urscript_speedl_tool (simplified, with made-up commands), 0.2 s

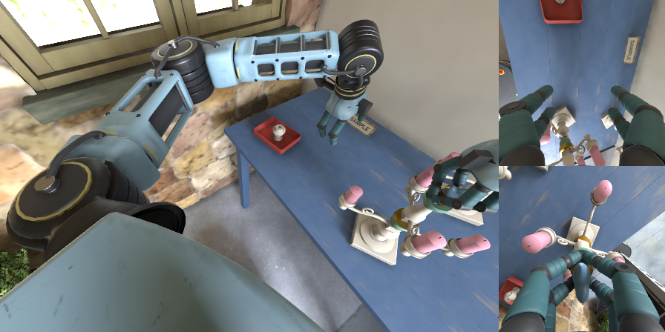R 385 341 175, 0 100 0, -14 0 -99, 0, tips 19 -8 129, 19 8 130, -19 8 130, -19 -8 130. L 246 355 391, 30 93 22, 76 -37 54, 80, tips 18 48 131, 19 -48 131, -19 -49 131, -19 48 131. Base. Camera 1421, 0 81 59, 100 0 0

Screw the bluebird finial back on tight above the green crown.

right: speedl(in_tool([-0.002, -0.005, 0.001, 0.03, -0.01, 2.12]), a=5)
right: rq_move(255)
right: set_thumb([-0.003, -0.009, 0.000])
right: set_index([0.000, 0.015, 0.004])
right: set_middle([0.000, 0.011, 0.004])
right: set_ring([0.000, -0.011, 0.004])
left: speedl(in_tool([0.000, 0.000, 0.000, 0.00, 0.00, 0.00]), a=5)
left: rq_move(71)
left: set_thumb([0.000, 0.000, 0.000])
left: set_index([0.000, 0.000, 0.000])
left: set_middle([0.000, 0.000, 0.000])
left: set_ring([0.000, 0.000, 0.000])
set_base([0.000, 0.000, 0.00])
